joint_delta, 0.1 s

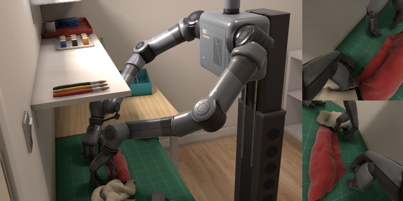R joints 54 40 -82 72 74 -30 -3, 624 -118 804, -7 -7 -100, 66 74 -9, 31, tips 17 23 123, 26 70 124, 6 71 124, -15 71 121. L joints 42 26 -63 69 37 -53 39, 618 76 801, -21 5 -98, -94 28 22, 31, tips 17 -23 124, 26 -72 125, 6 -71 124, -15 -71 121. Torso joints 756. Base. Camera 732 1206 1581, -25 -89 -38, -95 29 -6

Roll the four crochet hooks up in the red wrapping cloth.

R500505502505481498534506t500496500i500502500m500502500r500502500 L497502502503487506510512t500504500i501485501m500496500r500496500 B500500500
